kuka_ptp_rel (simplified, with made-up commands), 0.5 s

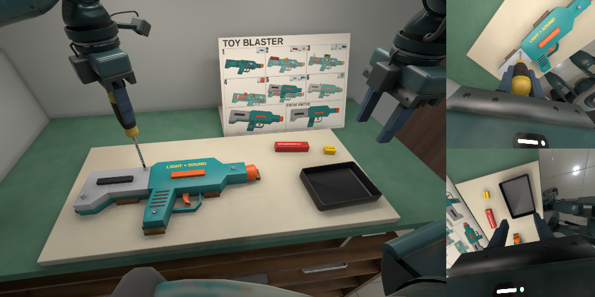R joints 109 87 -83 121 -76 112 -42, 317 -392 223, 0 -1 -100, -98 21 0, 52. L joints 106 15 -89 75 104 -99 -7, 501 40 228, -1 -1 -100, -93 -37 1, 29. Torso joints 347. Base. Head -19 43. Camera 108 -27 460, 69 -24 -68, -33 -95 0

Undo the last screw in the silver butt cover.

R: PTP_REL {A1 0.10, A2 -0.07, A3 0.09, A4 -0.08, A5 0.10, A6 0.16, A7 0.03}
L: PTP_REL {A1 -1.74, A2 -0.36, A3 2.88, A4 -0.15, A5 -2.30, A6 -2.19, A7 -62.10}
L: GRIP(0.4)
SET_torso({t1 -1.0})
